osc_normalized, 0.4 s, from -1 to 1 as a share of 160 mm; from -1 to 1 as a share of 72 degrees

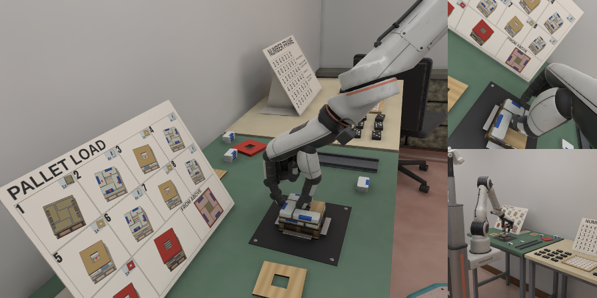R 582 265 60, 0 1 -100, 100 -4 0, 11, tips 22 43 177, 22 87 179, 9 64 89, -14 61 79, -31 59 72. Base. Camera 419 871 483, 41 -81 -42, -90 -42 -9

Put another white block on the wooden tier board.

[0.007, -0.003, 0.099, 0.000, 0.000, 0.000, 0.74, 0.002, -0.045, 0.002, -0.006, 0.052, 0.002, 0.000, -0.003, 0.019, 0.001, -0.008, 0.017, 0.001, -0.006, 0.012, 0.000, 0.000, 0.000]
